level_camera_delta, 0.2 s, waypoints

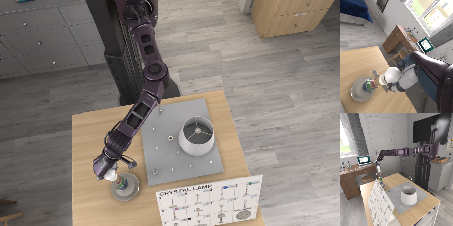R -251 919 187, 1 100 0, -83 0 -57, 28, tips 11 12 104, 12 68 105, 5 36 57, -8 33 51, -18 33 47. Base. Camera 1248, -3 91 42, 100 3 0

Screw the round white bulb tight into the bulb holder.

R500500500500500500503t501498500i500502500m500500502r500500501l500500500 B500500500
